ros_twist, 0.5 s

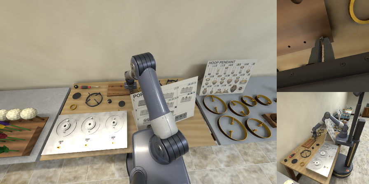R 563 172 40, -1 0 -100, -1 -100 0, 7. Base. Camera 15 148 778, 59 -5 -81, -9 -100 0

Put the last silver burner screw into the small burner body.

twist: {linear: {x: -0.101, y: 0.041, z: 0.174}, angular: {x: 0.00, y: 0.00, z: 0.30}}
gripper: {position: 0.000}
cmd_vel: {linear: {x: 0.000, y: 0.000}, angular: {z: 0.000}}
